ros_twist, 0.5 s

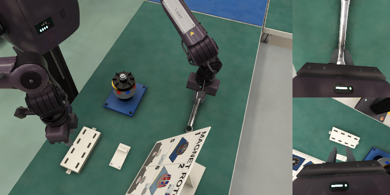R 428 -238 151, 0 0 -100, -66 75 0, 29. L 645 213 22, 0 0 -100, -96 -26 0, 21. Base. Camera 812 -339 812, -35 45 -82, 80 61 -1

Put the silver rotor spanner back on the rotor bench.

right_twist: {linear: {x: -0.001, y: -0.001, z: 0.000}, angular: {x: 0.00, y: 0.00, z: 0.00}}
right_gripper: {position: 0.029}
left_twist: {linear: {x: 0.001, y: 0.002, z: -0.017}, angular: {x: 0.00, y: 0.00, z: 0.00}}
left_gripper: {position: 0.010}
cmd_vel: {linear: {x: 0.000, y: 0.000}, angular: {z: 0.000}}
